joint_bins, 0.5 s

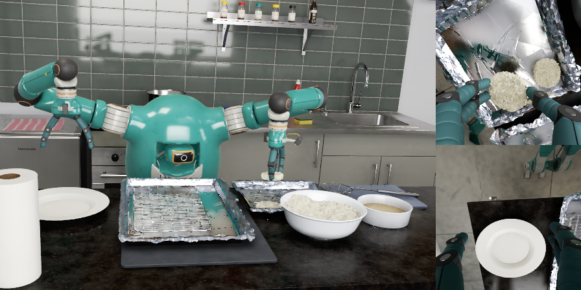R joints 120 108 -64 115 118 -109 -50, 371 -376 169, 1 0 -100, 0 100 0, 126, tips 0 -75 146, 12 74 147, -12 74 147. L joints 134 89 -94 111 -68 91 19, 455 289 96, 0 1 -100, 87 -49 0, 54, tips 0 36 145, 12 -35 146, -12 -35 146. Torso joints 400. Camera 1933 -184 565, -95 18 -24, 17 98 5

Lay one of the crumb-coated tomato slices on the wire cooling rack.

128 128 128 128 128 127 128 255 128 128 128 128 128 128 128 128 128 135 66 135 121 136 114 165 79 128 128 128 128 128 128 128 128 128 127
